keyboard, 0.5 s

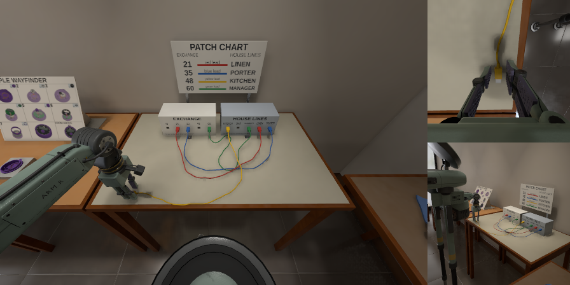R -297 519 280, 0 100 0, -2 0 -100, 30. Base. Head 0 45. Camera 551, 0 70 71, 100 0 0

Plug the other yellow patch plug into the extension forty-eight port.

> f10 w1 x30
